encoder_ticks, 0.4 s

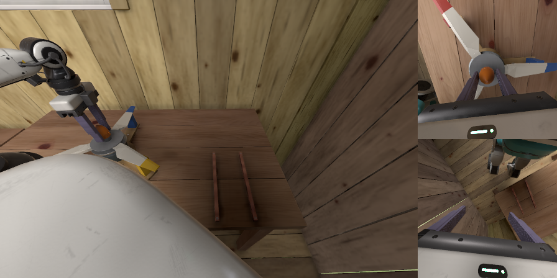R joints 155 25 -126 80 -35 102 -138, 404 -175 408, 0 0 -100, 0 100 0, 128. L joints 81 121 -75 109 -83 95 122, 201 593 129, 0 0 -100, 73 68 0, 51. Torso joints 308. Base. Head 37 45. Camera 135 49 479, 56 43 -71, 60 -80 0
3816,2336,616,2962,1647,3209,475,128,2966,3422,1193,3290,1100,3127,3441,51,308,0,0,2048,2471,2560

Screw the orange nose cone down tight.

3816,2336,616,2961,1647,3209,474,128,2949,3424,1201,3290,1105,3119,3894,11,308,0,0,2048,2470,2560
